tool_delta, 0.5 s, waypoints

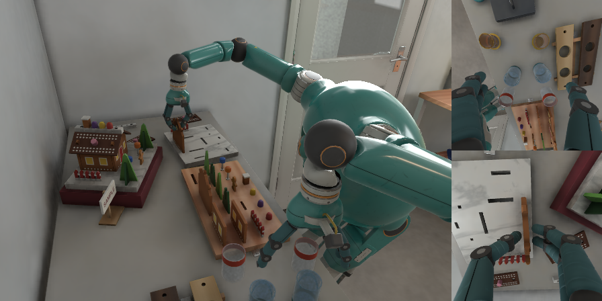R -170 556 1127, -6 100 -3, -90 -6 -44, 16, tips 0 -17 145, 12 16 147, -12 16 147. L 152 458 404, -1 100 0, -100 -1 -10, 126, tips 0 75 145, 12 -74 147, -12 -74 147. Base. Camera 652, 1 51 86, 100 -3 0

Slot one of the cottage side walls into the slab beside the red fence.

R502502475501499500501t500500500i500501500m500501500 L500500500500501500500 B500500500
